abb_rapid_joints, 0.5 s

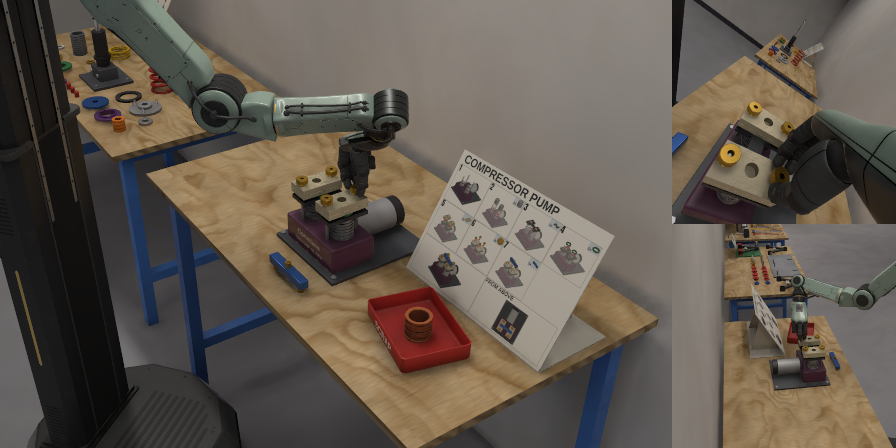R joints -12 33 64 35 -112 -110, 566 210 192, 1 1 -100, -66 75 0, 21, tips 20 36 149, 31 75 150, 8 76 150, -13 48 79. Torso joints 829. Base. Camera 1029 -1315 1103, -27 80 -54, 95 31 -1
MoveAbsJ [-12.5,32.6,63.8,35.0,-111.7,-110.1], vmax, fine, tool0;
g_MoveTo 20.7;
Set_thumb [19.8,35.6,149.0];
Set_index [30.9,74.6,150.0];
Set_middle [8.2,76.3,149.8];
Set_ring [-13.4,48.4,79.3];
Set_torso [828.9];
Set_base [0.0,0.0,0.0];

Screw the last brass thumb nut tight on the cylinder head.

MoveAbsJ [-10.0,21.2,82.4,37.1,-98.0,-77.7], vmax, fine, tool0;
g_MoveTo 3.3;
Set_thumb [21.4,54.8,142.8];
Set_index [29.7,67.2,147.1];
Set_middle [7.3,67.0,146.0];
Set_ring [-13.4,48.3,75.7];
Set_base [0.2,-0.1,0.0];
